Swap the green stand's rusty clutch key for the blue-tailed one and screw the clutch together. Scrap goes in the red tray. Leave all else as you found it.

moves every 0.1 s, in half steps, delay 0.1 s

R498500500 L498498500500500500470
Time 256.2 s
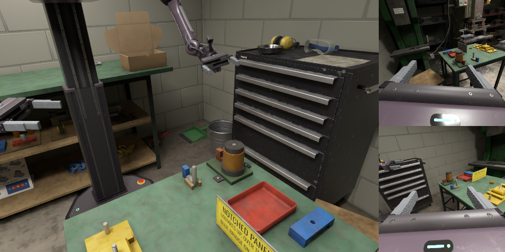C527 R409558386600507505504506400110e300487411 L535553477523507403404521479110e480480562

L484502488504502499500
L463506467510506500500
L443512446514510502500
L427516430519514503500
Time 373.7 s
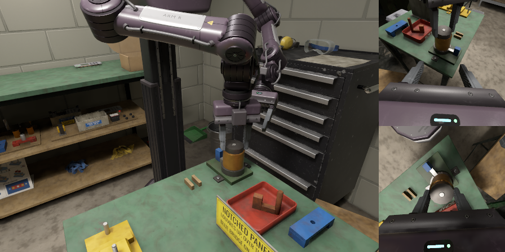C527 R528586379500600499600500501051e456502388 L544584406456555429415500553078e587514523

hold
hold
R498498500500504500524
hold
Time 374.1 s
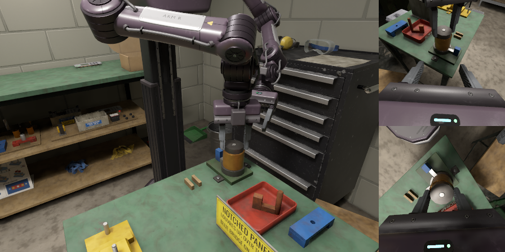C527 R528586379500600499600500495051e456502389 L544584406456555429415500553078e587514523

hold
hold
R496500503
hold
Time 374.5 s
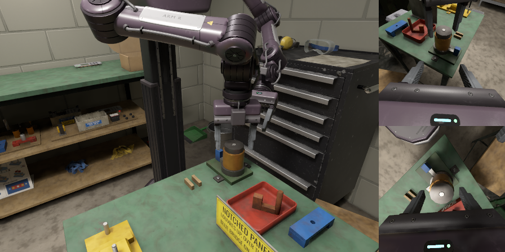C527 R528586379500600499600500494075e456502389 L544584406456555429415500553078e587514523

R496494503
R494472503499496496500e486488490
R488450502498488490500e462476477
R468450501496472476500e410478477
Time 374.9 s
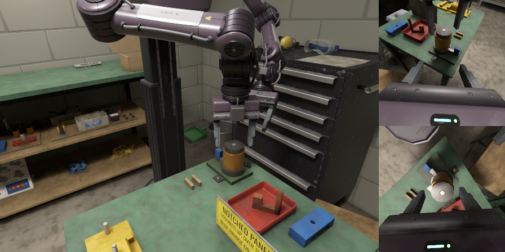C527 R527580379503600499600497498075e452500386 L544584406456555429415500553078e587514523

R452458503492456463500e363480489
R444470505487448457500
R444476507483446458500
R446480506479448459500
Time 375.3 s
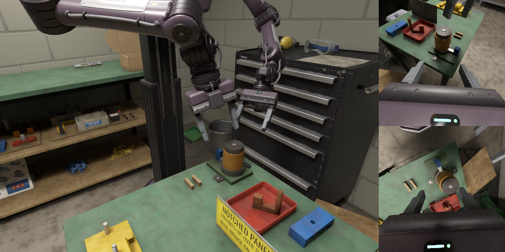C527 R516573380533594497589470535075e419494387 L544584406456555429415500553078e587514523

R450478504475450457500
R450478504471452458500
R448478504467456458500
R448476504464460461500
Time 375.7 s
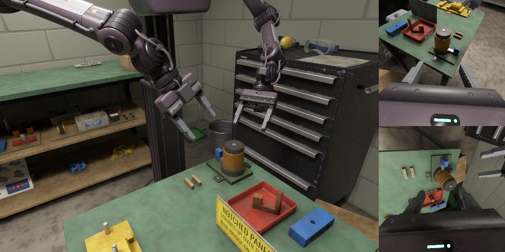C527 R504569381562579495558459570075e394481397 L544584406456555429415500553078e587514523

R454478505466466465500
R474486502479482479500
R492496501491494493500
R502498500498500498500
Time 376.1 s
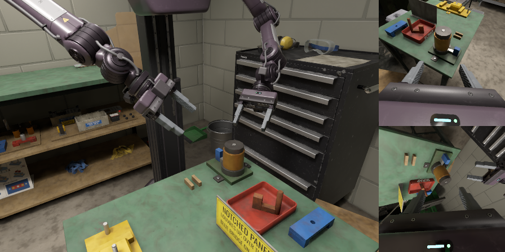C527 R498566382574567494539464585075e388473401 L544584406456555429415500553078e587514523

hold
hold
hold
hold
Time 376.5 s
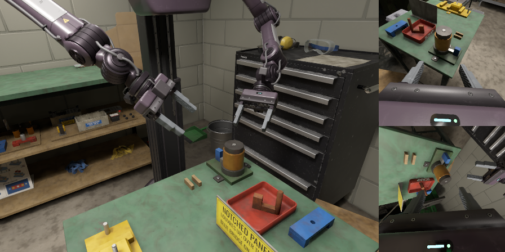C527 R498566381574566494540464584075e388473401 L544584406456555429415500553078e587514523

R503500504
hold
hold
hold
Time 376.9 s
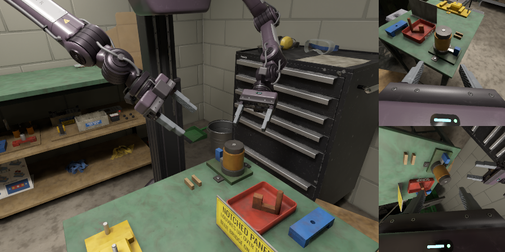C527 R498566382574566494540464584075e388473401 L544584406456555429415500553078e587514523

hold
hold
hold
hold
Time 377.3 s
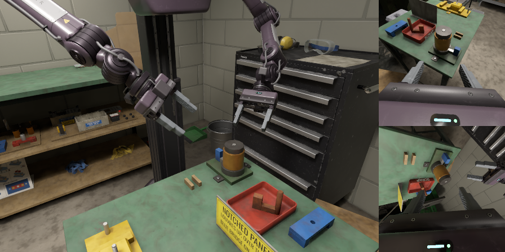C527 R498566382574566493540464584075e388473401 L544584406456555429415500553078e587514523

hold
hold
hold
hold
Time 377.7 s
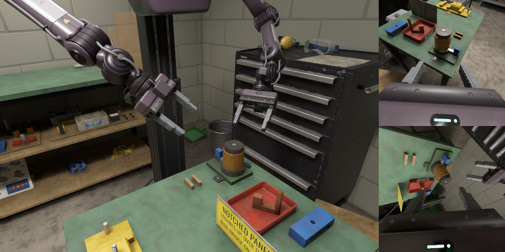C527 R498566382574566493540464584075e388473401 L544584406456555429415500553078e587514523

done
